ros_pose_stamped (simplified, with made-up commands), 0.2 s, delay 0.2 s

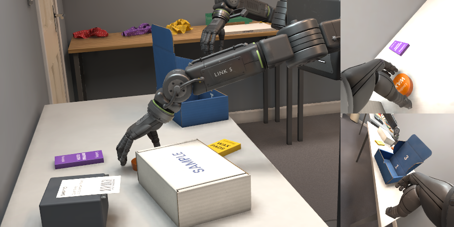R 278 -358 953, 7 5 -100, 82 57 9, 53, tips 12 7 104, 18 72 105, 3 73 105, -10 73 102, -23 72 91. L 722 184 824, 0 0 -100, -94 34 0, 75, tips 13 5 105, 18 -83 105, 3 -83 105, -11 -83 102, -23 -83 88. Base. Camera 998 1267 1270, -30 -91 -29, -94 33 -7
right_pose: {position: {x: 0.2780, y: -0.3583, z: 0.9526}, orientation: {x: 0.464, y: 0.885, z: 0.039, w: 0.018}}
right_gripper: {position: 0.0532}
right_thumb: {thumb_x: 0.0124, thumb_y: 0.0066, thumb_z: 0.1042}
right_index: {index_x: 0.0179, index_y: 0.0722, index_z: 0.1052}
right_middle: {middle_x: 0.0031, middle_y: 0.0725, middle_z: 0.1051}
right_ring: {ring_x: -0.0102, ring_y: 0.0727, ring_z: 0.1019}
right_little: {little_x: -0.0228, little_y: 0.0721, little_z: 0.0915}
left_pose: {position: {x: 0.7218, y: 0.1843, z: 0.8239}, orientation: {x: 0.575, y: -0.818, z: 0.000, w: 0.001}}
left_gripper: {position: 0.0749}
left_thumb: {thumb_x: 0.0126, thumb_y: 0.0045, thumb_z: 0.1048}
left_index: {index_x: 0.0175, index_y: -0.0828, index_z: 0.1055}
left_middle: {middle_x: 0.0033, middle_y: -0.0832, middle_z: 0.1053}
left_ring: {ring_x: -0.0108, ring_y: -0.0832, ring_z: 0.1024}
left_little: {little_x: -0.0231, little_y: -0.0832, little_z: 0.0883}
base: {forward: 0.0000, left: 0.0000, turn_left: 0.000}

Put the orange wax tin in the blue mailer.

right_pose: {position: {x: 0.2781, y: -0.3583, z: 0.9525}, orientation: {x: 0.464, y: 0.885, z: 0.040, w: 0.019}}
right_thumb: {thumb_x: 0.0122, thumb_y: 0.0061, thumb_z: 0.1042}
right_index: {index_x: 0.0182, index_y: 0.0720, index_z: 0.1052}
right_middle: {middle_x: 0.0031, middle_y: 0.0726, middle_z: 0.1050}
right_ring: {ring_x: -0.0102, ring_y: 0.0728, ring_z: 0.1019}
right_little: {little_x: -0.0228, little_y: 0.0723, little_z: 0.0914}
left_pose: {position: {x: 0.7220, y: 0.1842, z: 0.8155}, orientation: {x: 0.575, y: -0.818, z: 0.001, w: 0.000}}
left_thumb: {thumb_x: 0.0127, thumb_y: 0.0044, thumb_z: 0.1048}
left_middle: {middle_x: 0.0033, middle_y: -0.0835, middle_z: 0.1052}
left_ring: {ring_x: -0.0108, ring_y: -0.0834, ring_z: 0.1023}
left_little: {little_x: -0.0231, little_y: -0.0828, little_z: 0.0884}
base: {forward: -0.0003, left: -0.0001, turn_left: 0.000}
